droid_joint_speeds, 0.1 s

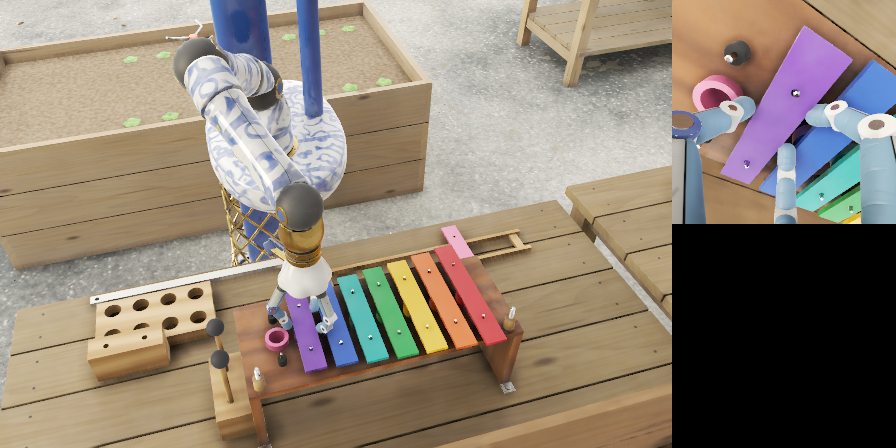R joints 31 51 49 82 -43 63 -65, 615 -21 192, 6 -2 -100, 0 100 -2, 47, tips 0 -37 146, 23 16 144, -24 17 145. Torso joints 540. Base. Camera 1298 -125 1040, -72 17 -67, 26 97 -3

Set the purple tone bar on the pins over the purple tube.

[0.00, -0.15, 0.08, -0.12, 0.13, 0.22, -0.08, 0.59, 0.000, -0.026, -0.001, 0.051, 0.016, 0.001, -0.051, 0.021, 0.007, 0.000, 0.000, 0.000, 0.00]
